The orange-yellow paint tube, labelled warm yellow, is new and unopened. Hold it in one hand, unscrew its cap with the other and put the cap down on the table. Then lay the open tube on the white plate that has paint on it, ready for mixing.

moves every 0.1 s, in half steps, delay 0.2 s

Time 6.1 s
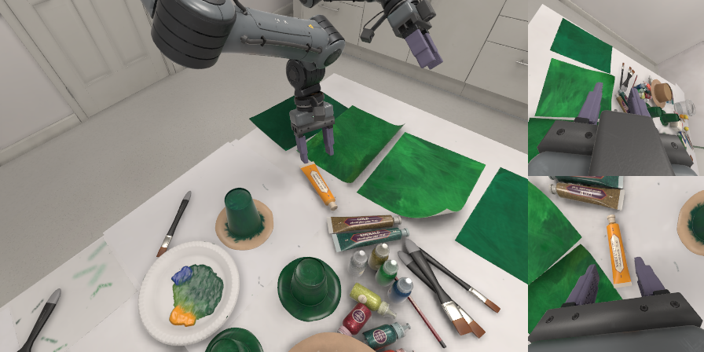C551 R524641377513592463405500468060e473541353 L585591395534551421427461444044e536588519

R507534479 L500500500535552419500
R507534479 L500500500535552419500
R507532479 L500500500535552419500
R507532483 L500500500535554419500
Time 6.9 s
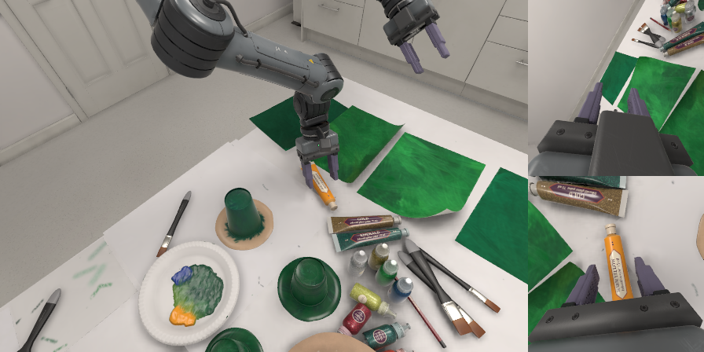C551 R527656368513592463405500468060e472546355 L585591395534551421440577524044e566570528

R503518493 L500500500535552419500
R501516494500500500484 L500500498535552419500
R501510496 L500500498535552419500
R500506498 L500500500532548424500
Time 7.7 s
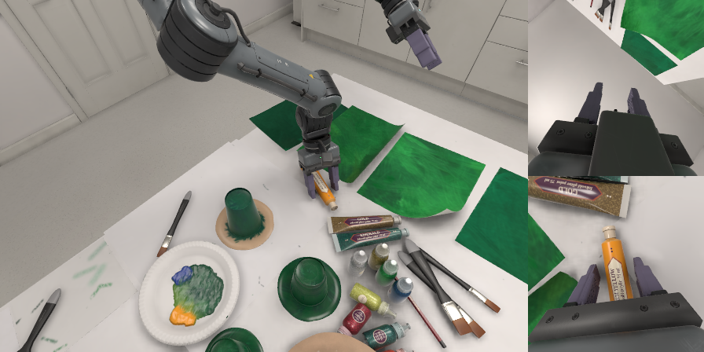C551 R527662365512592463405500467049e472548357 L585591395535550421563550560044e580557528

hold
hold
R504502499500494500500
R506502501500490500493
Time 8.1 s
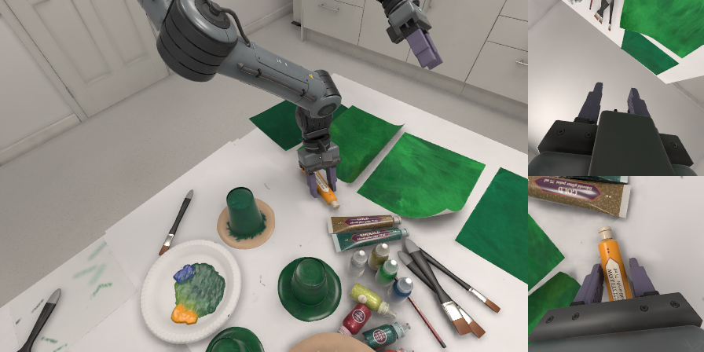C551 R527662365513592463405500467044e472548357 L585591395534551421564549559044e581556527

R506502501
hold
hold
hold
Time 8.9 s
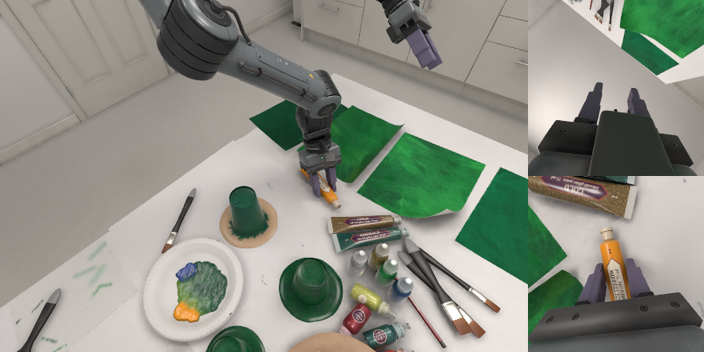C551 R528663365514592463407499463035e473548357 L585591395534551421564550559044e581557527

R500502502502500500493
hold
R500494502 L498500502502504498500
R499484504500500500500e503488493 L498500500504508497500
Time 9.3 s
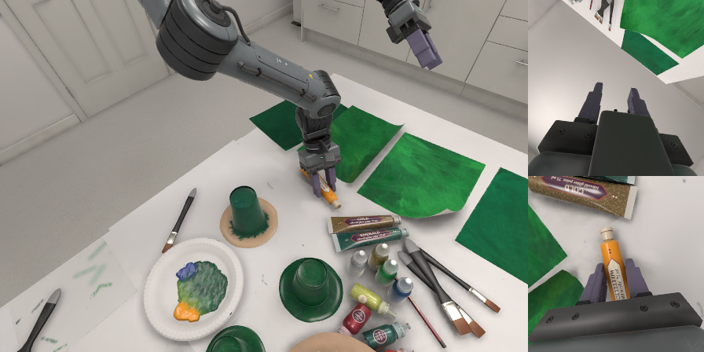C551 R528662365514592463407500463033e472548357 L585591395534551421564550559044e581557527

R499468504500498500500e502480488 L498500498505514495500
R501456506500496498500e497474482 L496502499507522493500
R503452506497490496500 L493502497507528493500
R505456507497482494500 L493504497509532492500
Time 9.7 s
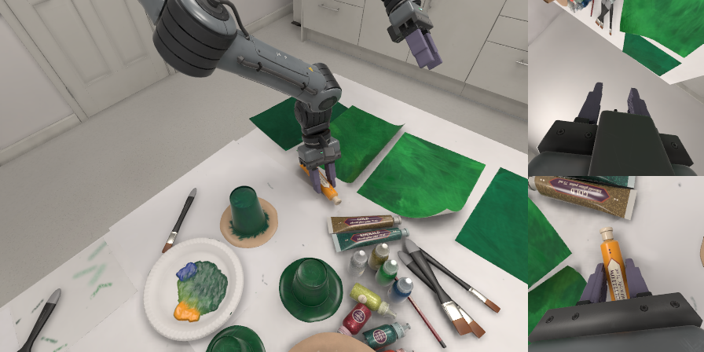C551 R528658366515592464408500462033e472545355 L584591395529552420570546555044e582555528

R509462507499474494500 L492504499509534490500
R513466504497468492500 L489502498507534491500
R513470506496466490500 L489504498507534493500
R513472506498466490500e477468473 L489504498507534493500
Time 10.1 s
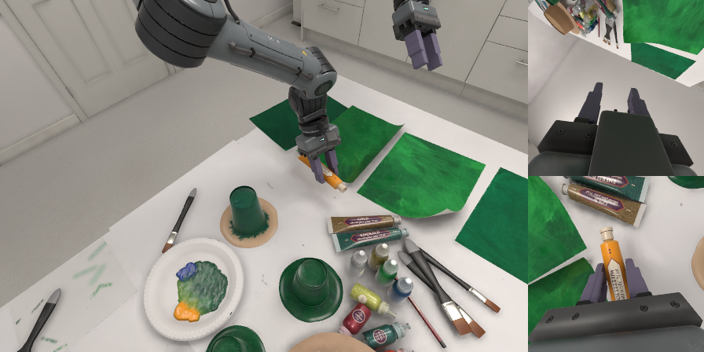C551 R530648368525590465415503448033e470538350 L582591394513556418584538539044e585550528

R513472506498466490500e467478473 L489506498505534491500
R511472506496464490500e463480474 L487506496503536491500
R512472508496464488500e462482476 L485506496501536492500
R513472508496466488500e462486478 L485506496501534492500
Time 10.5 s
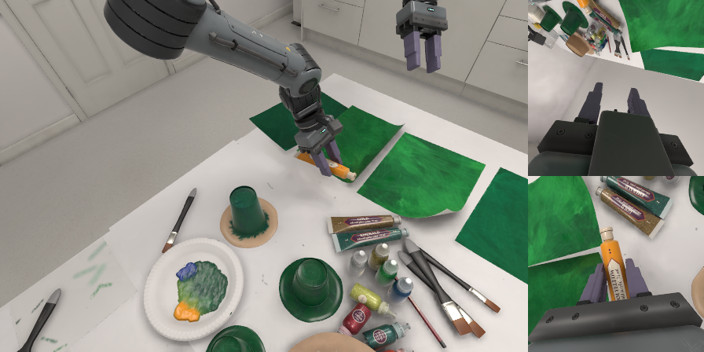C551 R533642369539587472432507427033e466532344 L580593394495559419594531517044e588547526

R513472506496466490500e462488480 L485508496499534492500
R513470506498464490500e461488482 L485506494497536492500
R513470508498464490500e459492485 L483506495497536492500
R512472508496466490500e461496486 L483506495497534492500
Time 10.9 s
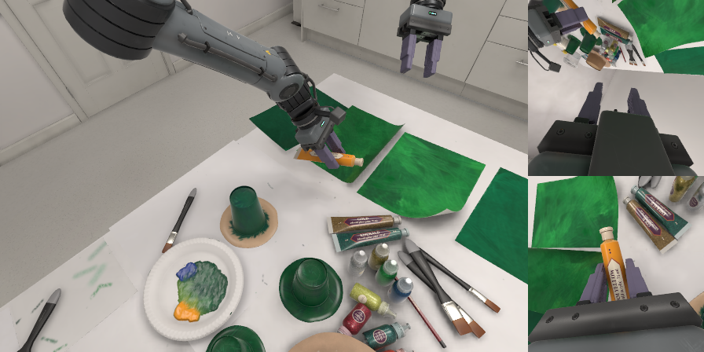C551 R535636371552583481454509412033e458529340 L577594393477559423596525491044e590546522

R510472511496466490500e462498488 L483508495495534493500
R512472510496464488500e462500490 L481508495493534493500
R512472508496464488500e462502492 L481508495491534493500
R510472509498466490500e464502494 L481510495491534495500
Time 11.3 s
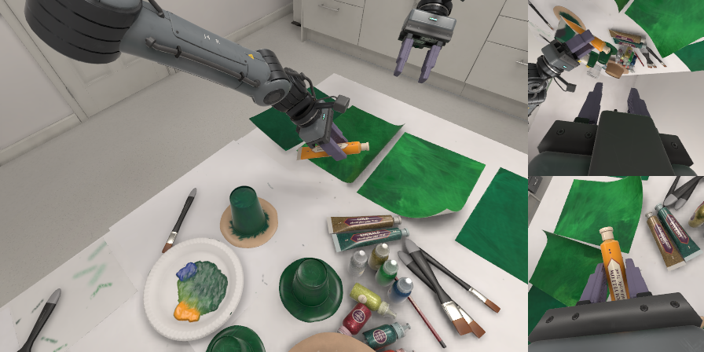C551 R538630373561579495479509403033e449527337 L573595392461558429592518465044e591545516

R510470509498466490500e468496493 L481510493491534495500
R510470509496464490500e481492495 L478510491489534496500
R510472509496464490500 L479510493487534496500
R510472509496466490500 L479510493488532498500
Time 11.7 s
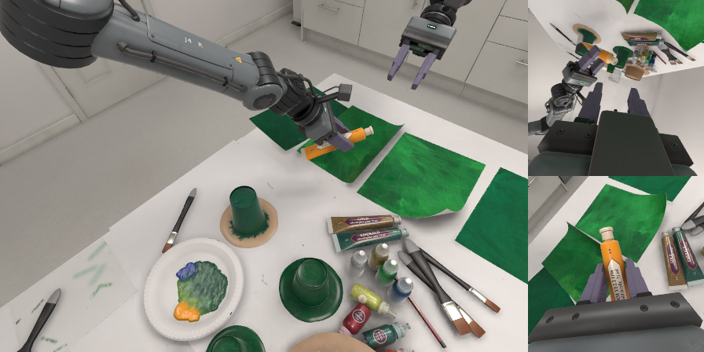C551 R540623375567574510506508401033e442527335 L568598390446555437580511441044e592545508

R508472509496466490500 L476512492488532498500
R508472509496466490500 L476512492486532498500
R507474507499470492500 L479510493488530498500
R507478507499474494500 L483508495490524500500
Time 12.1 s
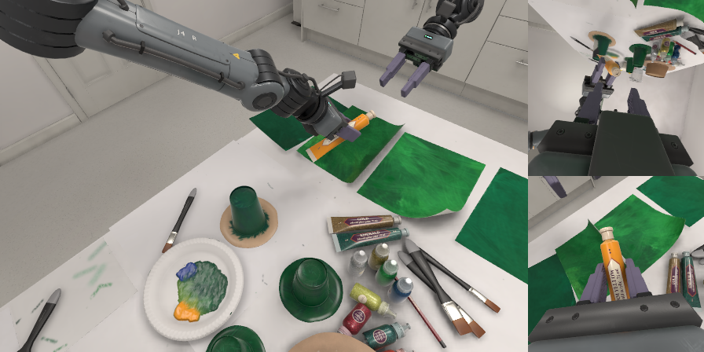C551 R542617377567569526533503406033e440523334 L563600389432550447563503422044e593545498

R505484505499482494500 L487506496492516499500
R501492504499488496500 L492506499494510499500
L496502501498506500500
R500498500
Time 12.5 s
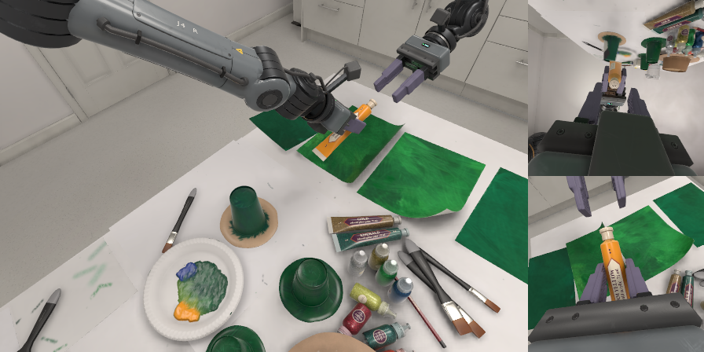C551 R543613378565566537549500413033e441520333 L560602388424547454550496413044e593543489

hold
hold
L496502499
L489504496500498498500
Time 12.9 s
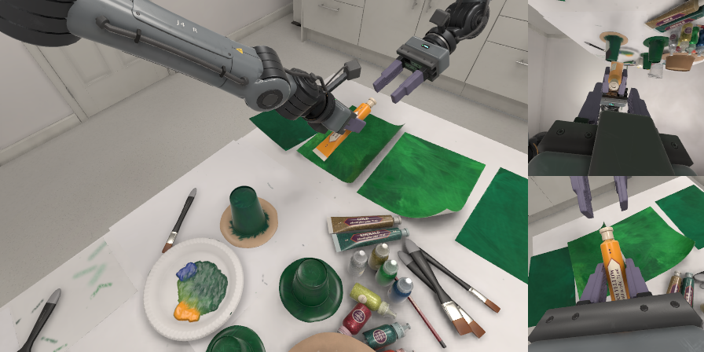C551 R543613378565566538550500413033e441520333 L560602388423546456548496412044e592543488

L481506493
L476510492500496498488
L474512488499496496500
L476514488497496496500
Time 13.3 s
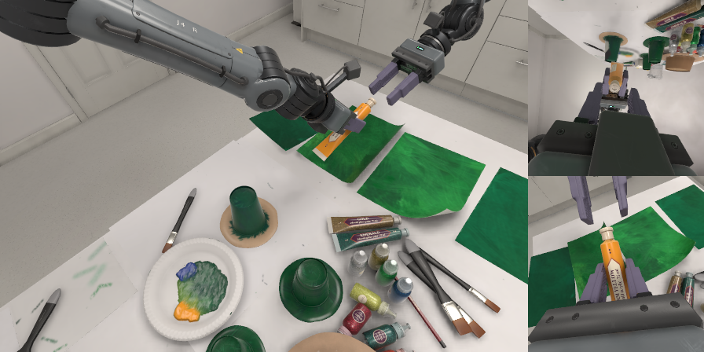C551 R543613378565566538550500413033e441520333 L557603387424547455549495413044e592544488

L482510489498496498500
L489506494
L495502497
hold
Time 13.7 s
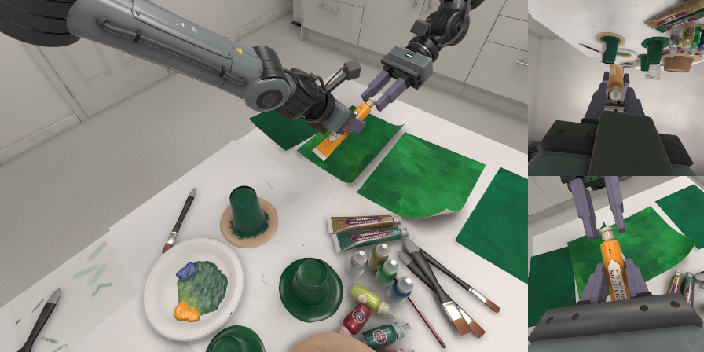C551 R543613378565566538550500413033e441520333 L552605384427548452551493414032e591547489

L500500498500500500478
L500500500
hold
hold
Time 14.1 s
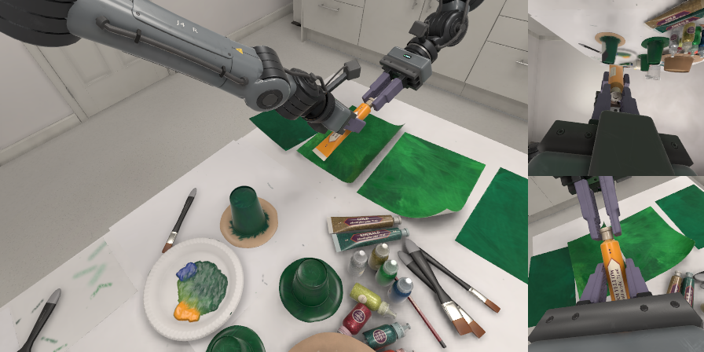C551 R543613378565566537550500413033e441520333 L552606384427548452551493414019e590548489

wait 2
L500500500516488510500
L500500500536476522500
L500500500557464537500
R500500498498500500500 L502500500573452547500
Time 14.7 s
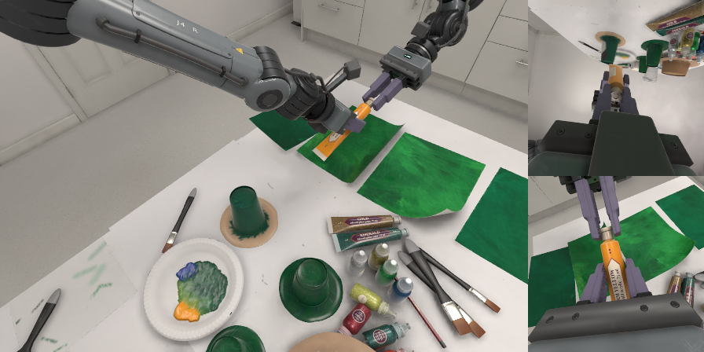C551 R543613378565566538550500413033e441520333 L552605384427548452557503418019e590548489

R500500500 L500500500580448552500
L500500500580446552500
R500500500 L500500500580446552500
L500500500580446552500
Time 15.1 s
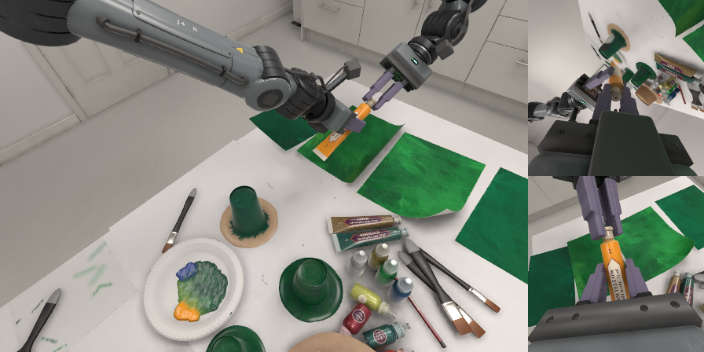C551 R543613378565566537550500413033e441520333 L552605384426548452567561459019e588552488

L502500500580448552500
L502500500580448552500
R500500500500500500492 L500500500582446551500
L500500500582446551500
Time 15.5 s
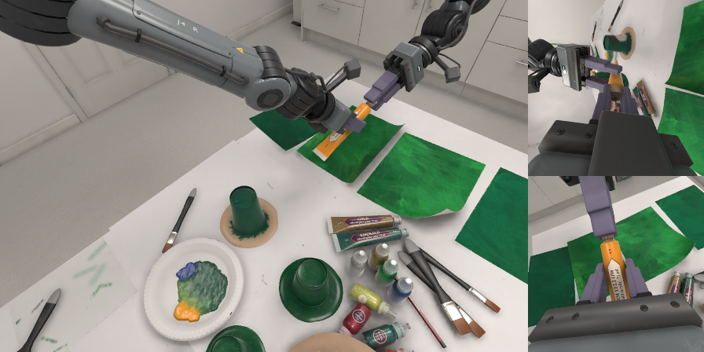C551 R543613378565566537550500413033e442520333 L552605384426548452539588529019e584556488

L500500500580446554500e491512497
L500500500580448554500e502500500
L500500500580448552500e502498500
L502500500582448551500e500498500
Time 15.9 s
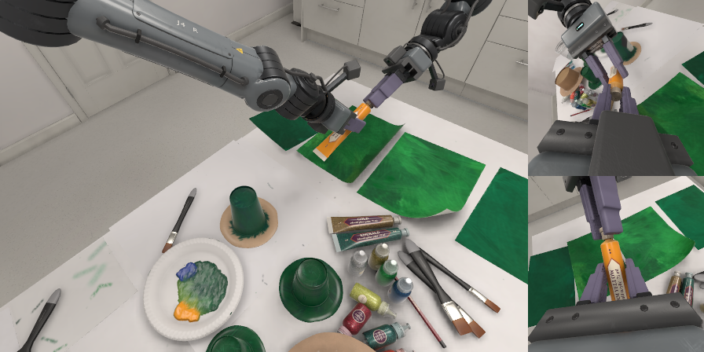C551 R543613378565566537550500414032e441520333 L552605384427548452484557581019e581560487

L500500500582446551500e502496502
L500500500582446551500
L500500500580446552500e500500500
L500500500580446554500
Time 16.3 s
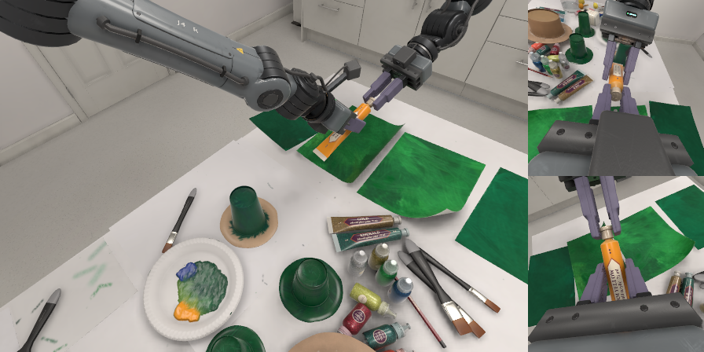C551 R543613378565566537550500414032e442520333 L552605384427549452440489580019e582559487

L502500500580446554500e504498501
L500500500580448554500e504496501
R500498500 L502500500580448552500e502498500
L500500500582446551500e498502500
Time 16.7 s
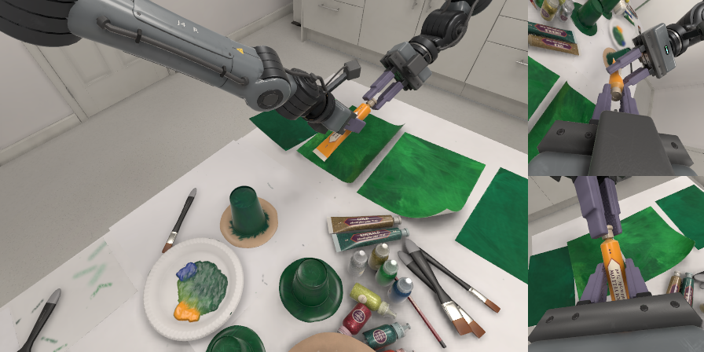C551 R543613378565566537550500414032e442520333 L552605384427548452436429527019e582560487

L500500500582446551500e500500500
L500500500582446551500e502498502
L502502500582446551500e500502500
L502500500575450548510
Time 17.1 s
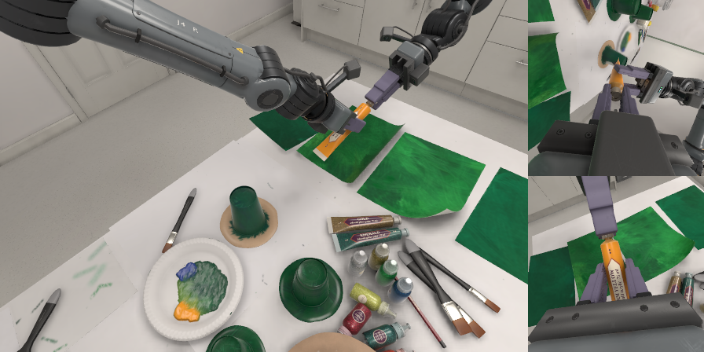C551 R543613378565566537550500414032e442520333 L552605384427548452466413465019e582559487

L500500500546470531509
L500500500516490512500
L500500500
hold
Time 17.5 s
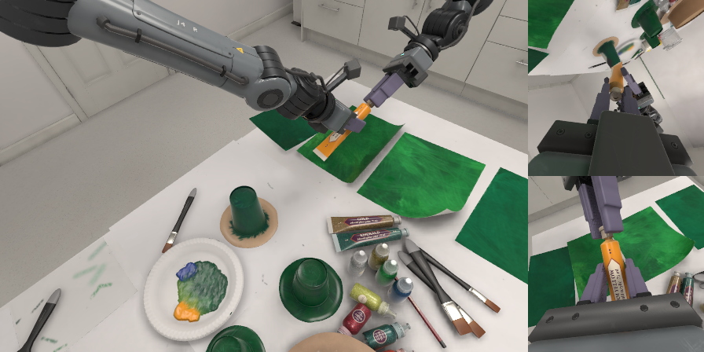C551 R543613378565566537550500413032e442520333 L552605384427548452512439421028e581561487

hold
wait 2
R500500500500500500508 L500500500466522477500
L500500500432544457500
L500500500420552448500
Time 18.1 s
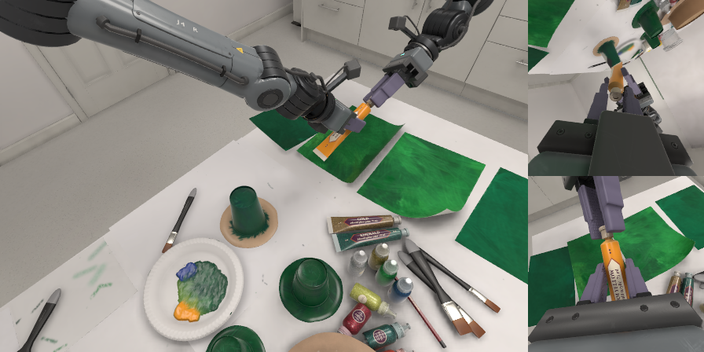C551 R543613378565566537550500414032e441520333 L552605384427548452509437423028e581561487

L500500500420552446500
L500500500420552446500e521474507
L502500500420554448500
R500500500500500500508 L502498500420554448500
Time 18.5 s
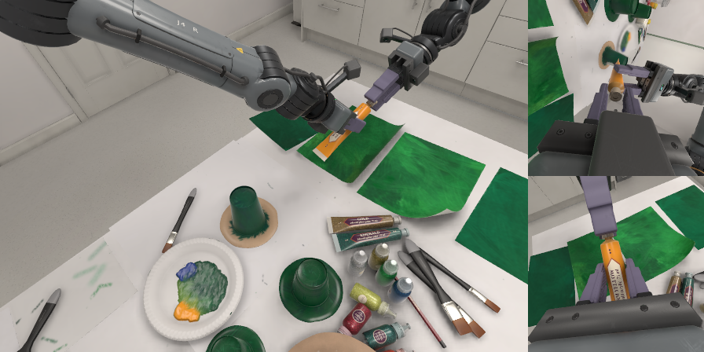C551 R543613378565566537550500414033e441520333 L552605384427548452457413478028e584558488

L500500500420552448500
L500502502418552447500
L500500502418552447500
L500498500420554446500
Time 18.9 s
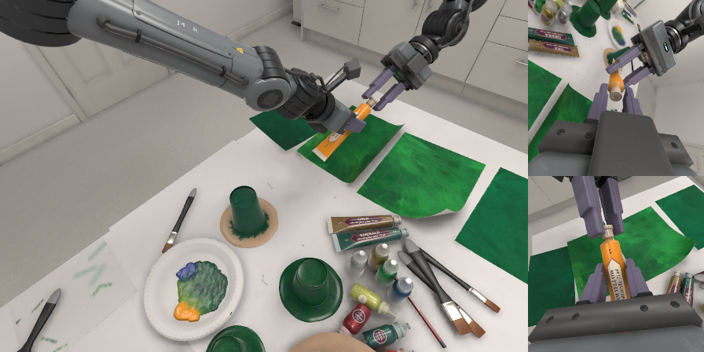C551 R543613378565566537550500414034e441520333 L552605384427548452433437540028e588552489

L500500498420554446500
L500500498420552448500
L500500502420552448500
L500500502420554446500
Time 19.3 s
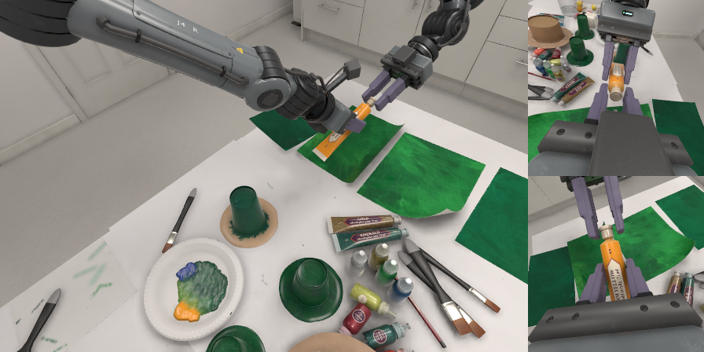C551 R543613378565566537550500414034e441520333 L552605384427548452452513587028e590547489

L502500500420554446500
L500500498420552448500e513470496
L500500500420552448500
L500500502418554447500
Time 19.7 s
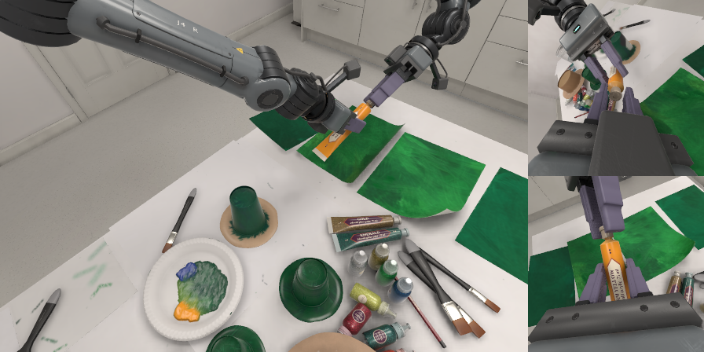C551 R543613378565566537550500414034e441520333 L552605384427549452503572569028e593542489

L500500500425550452500
L500500500455530471500
L500500500484510488500
hold
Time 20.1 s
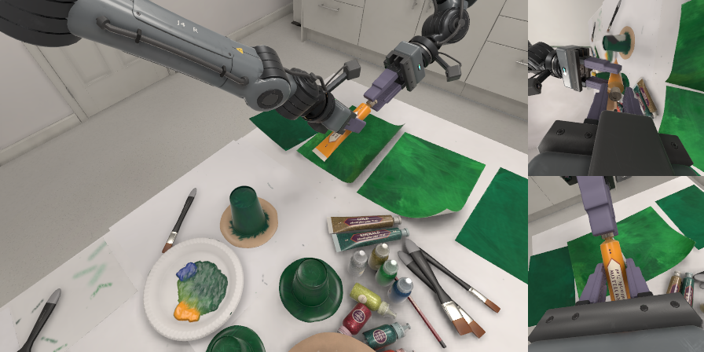C551 R543613378565566537550500414034e441520333 L552605384427548452549586512028e595536488

hold
L502500500500500502483
hold
hold
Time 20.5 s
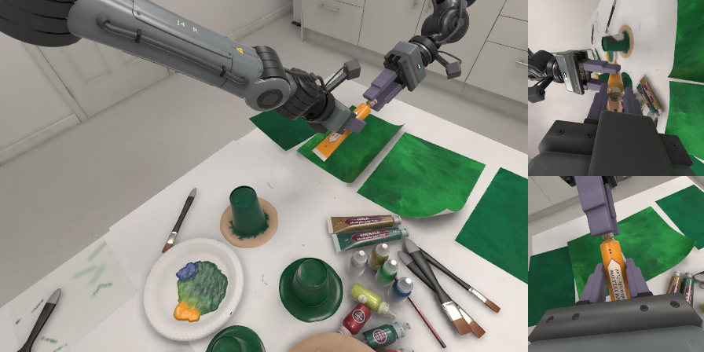C551 R543613378565566537550500414034e441520333 L552605384427549452551585509028e596536488

hold
hold
hold
L500500498505496503500
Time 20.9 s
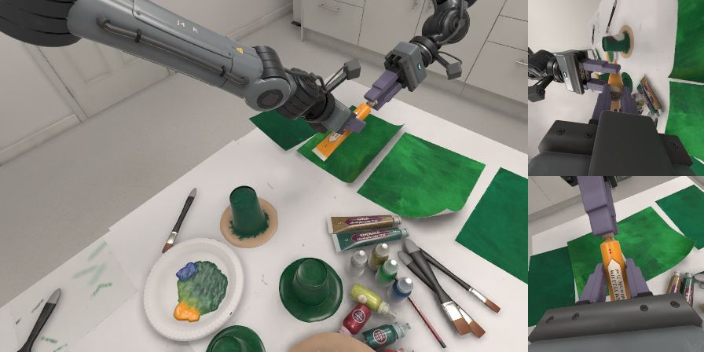C551 R543613378565566537550500414034e441520333 L552605384427548452551586509019e596536488

L500500498534478521500
L500500500564458542500
L500500500578448552500
L500500500580446552500
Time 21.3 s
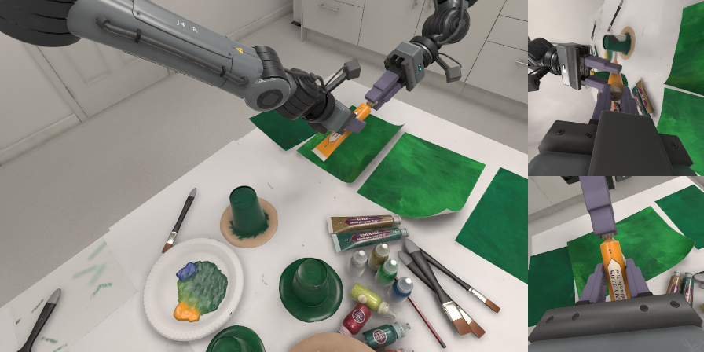C551 R543613378565566537550500413034e441520333 L552605384427548452539587529019e595537488

L500498500580446552500
L500498500580446554500
L500500498580448554500
L500500498580448552500e490518500
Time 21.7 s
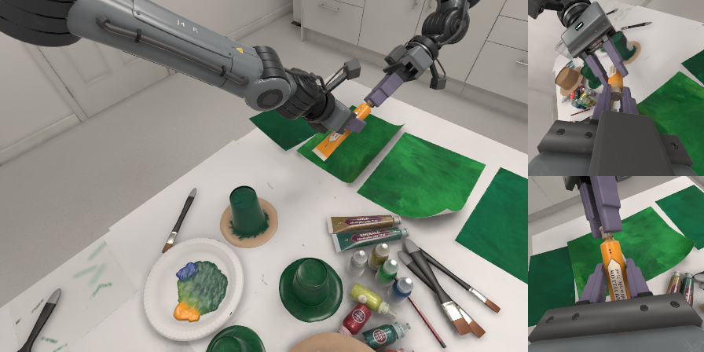C551 R543613378565566537550500414034e441520333 L552605385427548452485557581019e593543489

L500500498580446552500
L500500500580446552500
L500500500580446554500
L500500500582446553500
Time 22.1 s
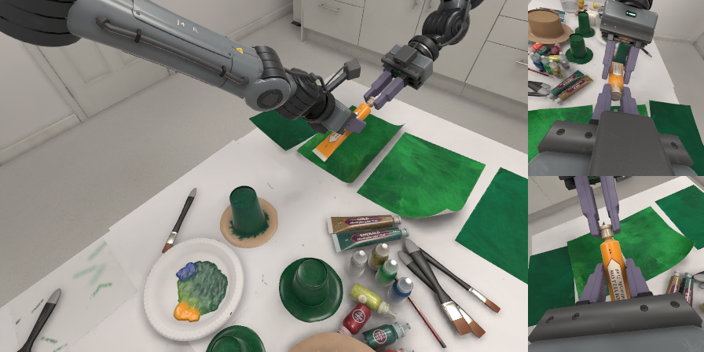C551 R543613378565567537550500414034e441520333 L552605384427548452441490580019e591547489

L500500500582446551500
L502500500580446552500
L502502500580446552500
L502500498580446552500
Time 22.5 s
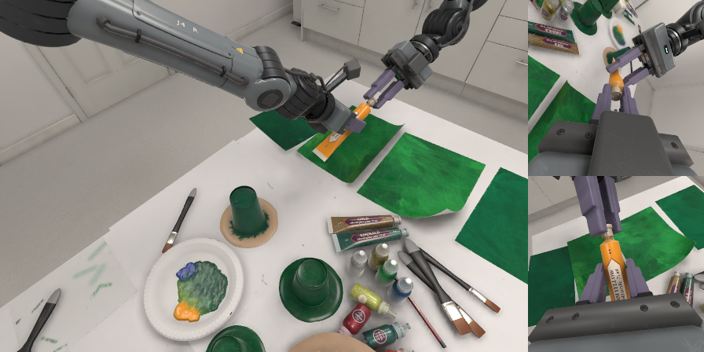C551 R543613378565566537550500414034e441520333 L552605385427548452433434535019e587553489

L500500498580446552500
L500500500580446552500e489514496
R500498500 L500500500582446553500
L502500500575452548500
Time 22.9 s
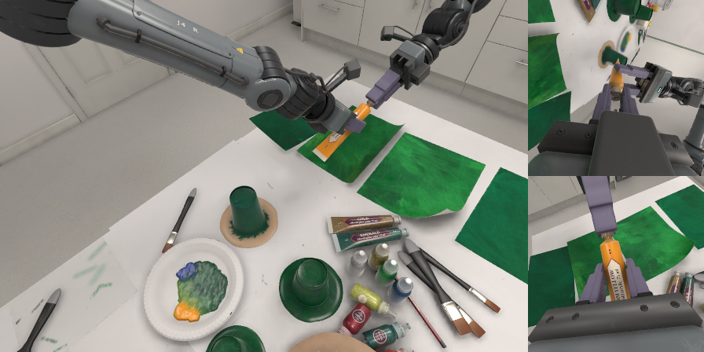C551 R543613378565567537550500413034e441520333 L552605385427548452472414457019e583558488

L502500502546470531500
L505498503516488512500
hold
hold
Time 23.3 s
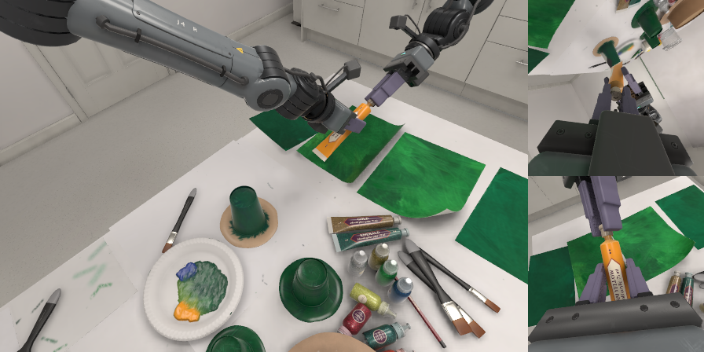C551 R543613378565567537550500414034e442520333 L553605385427548452512439421019e581560487

L500498500
L500498500
hold
hold
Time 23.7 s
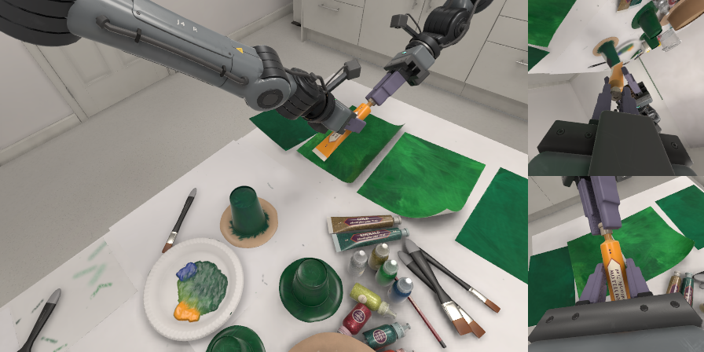C551 R543613378565566537550500414034e442520333 L553605385427548452512440421019e581560488

R498502498 L502498502
R495502495 L505498503
R486504490500504502500 L509502507501502496500
R477506482500508502500 L512510508503504491500
R463506470503514504500e449512496 L506524509504508487500e513482494
